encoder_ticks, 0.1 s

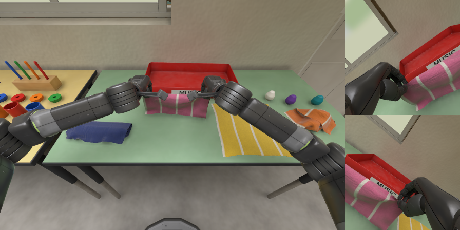R joints 65 37 -55 113 17 -78 60, 600 -133 138, 42 5 -91, 91 0 42, 0, tips 17 44 122, 21 57 124, 4 56 124, -12 54 122, -27 55 109. L joints 81 37 -76 111 22 -74 74, 604 101 138, 42 -6 -90, -91 2 -42, 0, tips 16 -44 122, 22 -57 125, 4 -54 124, -12 -52 121, -27 -53 109. Torso joints 207. Base. Head 0 40. Camera 141 0 512, 68 0 -74, 0 -100 0
2785,2464,1423,3332,2246,1163,2727,0,17,44,122,21,57,124,4,56,124,-12,54,122,-27,55,109,2969,2474,1189,3306,2293,1209,2889,0,16,-44,122,22,-57,125,4,-54,124,-12,-52,121,-27,-53,109,207,0,0,2048,2049,2503

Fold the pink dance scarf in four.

2751,2479,1418,3374,2219,1155,2748,0,16,48,120,21,51,122,4,55,123,-13,53,122,-27,55,109,2940,2487,1181,3349,2261,1191,2914,0,16,-52,119,21,-49,122,4,-53,123,-12,-52,121,-27,-53,109,207,0,0,2048,2049,2503
